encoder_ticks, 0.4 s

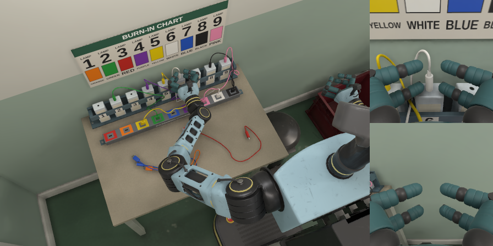R joints -49 26 16 125 53 7 68, 420 -363 977, 100 0 -9, 0 -100 0, 21, tips 19 -19 109, 19 19 109, -19 19 109, -19 -19 109. L joints 46 33 -80 75 125 50 31, 681 187 959, 100 0 1, 0 -100 -1, 21, tips 19 19 109, 19 -18 109, -19 -18 109, -19 18 109. Torso joints 771. Base. Camera -35 433 2125, 39 -14 -91, -37 -93 -1
1489,2348,2230,3468,2645,2129,2816,21,19,-19,109,19,19,109,-19,19,109,-19,-19,109,2571,2427,1136,2896,3470,2613,2405,21,19,19,109,19,-18,109,-19,-18,109,-19,18,109,771,0,0,2048

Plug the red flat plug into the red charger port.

1489,2348,2229,3468,2645,2129,2816,21,19,-19,109,19,19,109,-19,19,109,-19,-19,109,2591,2639,1118,3115,3535,2428,2357,22,19,19,109,19,-20,110,-19,-20,110,-19,19,109,772,0,0,2048
